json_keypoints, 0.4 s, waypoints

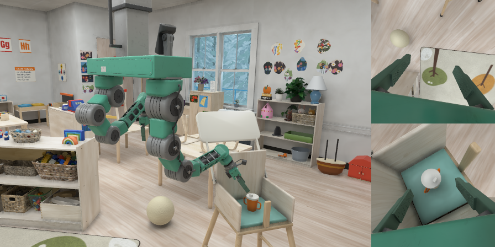R 573 -235 725, 45 -40 -80, -66 -75 0, 104. L 310 357 937, 7 -2 -100, -84 -53 -5, 104. Base. Camera -628 -1067 1370, 65 73 -20, 75 -66 2
{"right": {"points": [518.9, -186.9, 820.7, 613.9, -188.2, 724.7, 532.3, -281.5, 725.2]}, "left": {"points": [301.4, 358.9, 1057.0, 257.5, 323.9, 934.1, 362.1, 390.2, 940.4]}, "base": [0.0, 0.0, 0.000]}

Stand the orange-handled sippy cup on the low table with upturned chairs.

{"right": {"points": [531.5, -191.7, 808.3, 626.6, -192.7, 712.4, 545.5, -286.3, 713.0]}, "left": {"points": [301.2, 359.1, 1056.9, 257.2, 324.0, 934.1, 361.8, 390.3, 940.2]}}
